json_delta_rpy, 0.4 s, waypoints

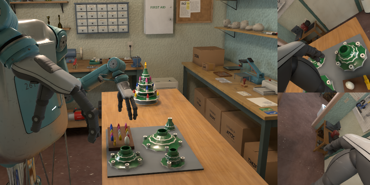R 429 -371 413, 0 0 -100, 100 0 0, 96, tips 15 -12 123, 21 106 124, 4 106 125. L 291 356 175, 0 0 -100, -74 67 0, 96, tips 15 12 123, 24 -104 125, 6 -106 125. Base. Camera 700 -800 619, -28 92 -28, 96 28 -2

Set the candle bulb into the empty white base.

{"right": {"position": {"x": 0.3, "y": -0.3, "z": -0.1}}, "left": {"position": {"x": 0.0, "y": 0.0, "z": -25.0}, "rotation": {"roll": 0.0, "pitch": 0.1, "yaw": 16.2}, "grip": 0.69, "thumb": {"thumb_x": 0.1, "thumb_y": -19.2, "thumb_z": 1.0}, "index": {"index_x": -0.1, "index_y": 20.1, "index_z": 1.1}, "middle": {"middle_x": -0.1, "middle_y": 18.3, "middle_z": 0.0}}, "base": {"forward": 0.0, "left": -0.1, "turn_left": 0.0}}
